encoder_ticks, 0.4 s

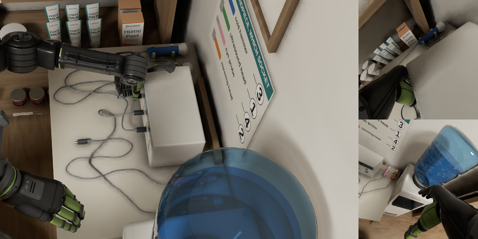R joints 109 18 -76 108 -104 103 -94, 425 3 377, 0 0 -100, 100 0 0, 96, tips 15 -12 123, 21 106 124, 4 106 125, -13 107 122, -28 104 102. L joints 60 46 -54 53 43 -95 109, 541 512 59, 9 -20 -97, 30 -93 22, 8, tips 13 -38 123, 20 -62 126, 3 -60 125, -13 -57 123, -28 -57 109. Torso joints 435. Base. Camera 598 -342 1309, 6 53 -84, 99 8 12
3292,2251,1188,3276,870,3223,984,96,15,-12,123,21,106,124,4,106,125,-13,107,122,-28,104,102,2734,2572,1432,2656,2533,964,3287,8,13,-38,123,20,-62,126,3,-60,125,-13,-57,123,-28,-57,109,435,0,0,2048

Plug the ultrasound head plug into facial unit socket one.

3294,2252,1190,3281,872,3225,987,96,15,-12,123,21,106,124,4,106,125,-13,107,122,-28,104,102,2736,2608,1414,2722,2565,944,3309,30,16,-23,124,21,-68,125,4,-68,125,-13,-68,122,-28,-69,109,435,0,0,2047
